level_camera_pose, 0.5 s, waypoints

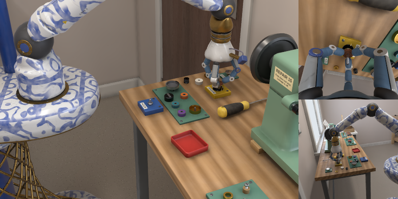R 197 703 1215, 1 100 0, -99 1 -14, 22, tips 0 -20 133, 16 9 133, -16 10 134. Base. Camera 738, -1 53 85, 100 3 0
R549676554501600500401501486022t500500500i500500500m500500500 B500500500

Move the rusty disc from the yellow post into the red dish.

R549676554501600500401501486006t500503498i496497498m506496496
